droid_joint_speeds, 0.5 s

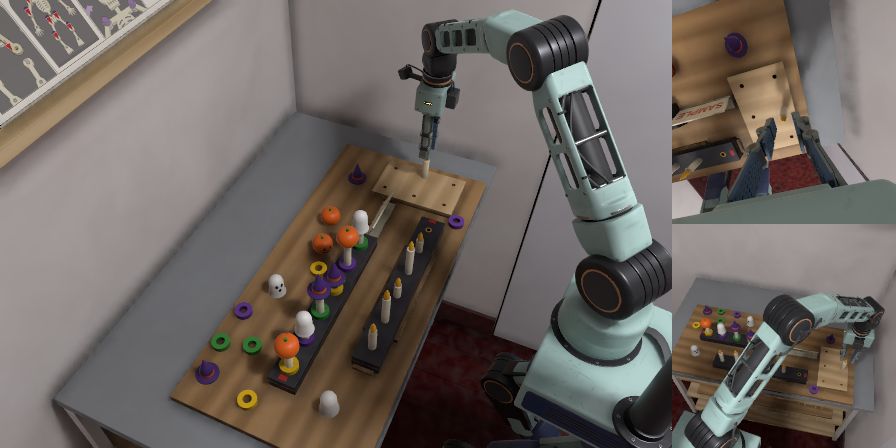R joints 26 40 -12 81 9 60 -48, 508 -321 127, 0 0 -100, 13 -99 0, 30. Torso joints 284. Base. Camera 90 715 1035, 38 -57 -73, -84 -54 -1

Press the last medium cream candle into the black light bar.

[0.01, 0.04, 0.01, 0.03, 0.01, -0.07, -0.01, 0.78, 0.000, 0.000, 0.000, 0.000]
